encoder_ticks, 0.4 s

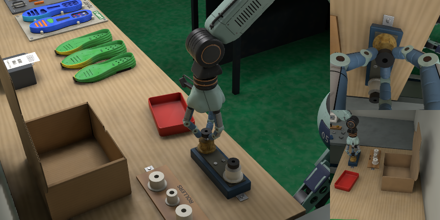R joints 6 19 102 1 50 -168, 461 -49 95, -1 0 -100, -95 32 0, 24, tips 0 -21 146, 18 10 146, -16 10 146. Torso joints 234. Camera 953 822 876, -33 -75 -57, -90 44 -7
2116,2259,3208,2060,2620,138,24,0,-21,146,18,10,146,-16,10,146,234

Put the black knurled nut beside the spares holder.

2120,2249,3183,2061,2656,142,10,0,-11,142,5,1,140,-4,5,141,234
